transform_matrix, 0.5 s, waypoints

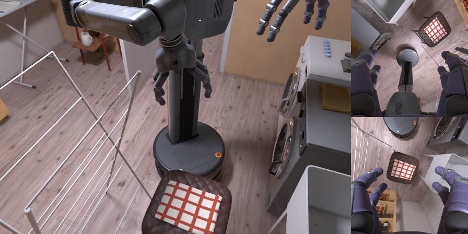R 556 -349 1354, 1 20 -98, 39 90 19, 125, tips 22 -73 176, 22 71 176, -22 71 176, -22 -71 176. L 612 -38 1531, 0 0 -100, 0 -100 0, 151, tips 22 88 176, 22 -88 176, -22 -88 176, -22 88 176. Camera 1093 -625 1849, -64 29 -71, 42 91 0
right matrix: -0.919 0.395 0.011 0.556 0.389 0.898 0.205 -0.349 0.071 0.192 -0.979 1.354; gripper: 0.125; thumb: 0.022 -0.073 0.176; index: 0.022 0.071 0.176; middle: -0.022 0.071 0.176; ring: -0.022 -0.071 0.176
left matrix: 1.000 0.001 0.001 0.612 0.001 -1.000 0.000 -0.038 0.001 0.000 -1.000 1.531; gripper: 0.151; thumb: 0.022 0.088 0.176; index: 0.022 -0.088 0.176; middle: -0.022 -0.088 0.176; ring: -0.022 0.088 0.176

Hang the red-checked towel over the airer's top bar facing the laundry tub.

right matrix: -0.889 0.452 0.070 0.594 0.457 0.879 0.132 -0.343 -0.002 0.149 -0.989 1.266; gripper: 0.093; thumb: 0.022 -0.059 0.176; index: 0.022 0.049 0.176; middle: -0.022 0.049 0.176; ring: -0.022 -0.049 0.176
left matrix: 1.000 0.001 0.001 0.612 0.001 -1.000 -0.001 -0.037 0.001 0.001 -1.000 1.531
